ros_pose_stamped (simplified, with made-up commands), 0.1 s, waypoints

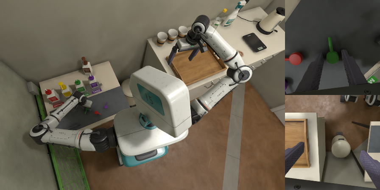R 360 -289 521, 0 0 -100, 0 100 0, 128. L 384 345 26, 0 0 -100, 53 85 0, 42. Base. Camera -61 159 1231, 34 -22 -91, -29 -95 12
right_pose: {position: {x: 0.3600, y: -0.2886, z: 0.5211}, orientation: {x: 0.000, y: 1.000, z: 0.000, w: 0.000}}
right_gripper: {position: 0.1280}
left_pose: {position: {x: 0.3839, y: 0.3449, z: 0.0261}, orientation: {x: -0.276, y: -0.961, z: -0.002, w: 0.000}}
left_gripper: {position: 0.0423}
base: {forward: 0.0000, left: 0.0000, turn_left: 0.000}

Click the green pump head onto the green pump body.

right_pose: {position: {x: 0.3602, y: -0.2891, z: 0.5211}, orientation: {x: 0.000, y: 1.000, z: 0.000, w: 0.000}}
left_pose: {position: {x: 0.3839, y: 0.3448, z: 0.0267}, orientation: {x: -0.276, y: -0.961, z: -0.002, w: 0.000}}
left_gripper: {position: 0.0153}
base: {forward: -0.0002, left: 0.0000, turn_left: 0.000}
